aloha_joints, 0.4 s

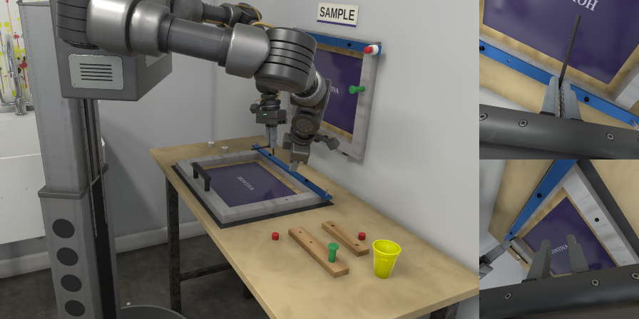R joints 82 8 -114 84 -34 8 -13, 500 67 134, -9 54 -84, -2 -84 -54, 24. L joints 80 52 -112 113 -52 -16 4, 440 303 100, 9 -17 -98, -63 75 -19, 4. Torso joints 877. Base. Camera 414 -1086 602, -6 93 -37, 100 7 3
[1.394, 0.909, -1.956, 1.964, -0.913, -0.277, 0.070, 0.04, 1.436, 0.134, -1.981, 1.458, -0.600, 0.141, -0.228, 0.22, 0.877, 0.000, 0.000, 0.000]

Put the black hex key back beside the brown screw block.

[1.313, 0.904, -1.853, 1.958, -0.862, -0.244, 0.569, 0.00, 1.424, 0.167, -1.976, 1.433, -0.494, 0.216, -0.414, 0.22, 0.877, 0.000, 0.000, 0.000]
